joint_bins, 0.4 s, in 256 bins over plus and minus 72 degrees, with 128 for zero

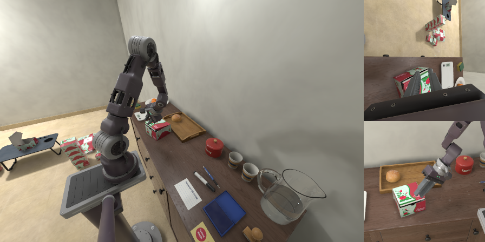R joints -26 33 9 122 73 36 -48, 315 310 170, -19 63 -75, -19 72 66, 23. Camera 156 -384 607, 44 72 -54, 85 -52 0

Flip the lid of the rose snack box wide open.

130 131 127 131 140 130 114 54
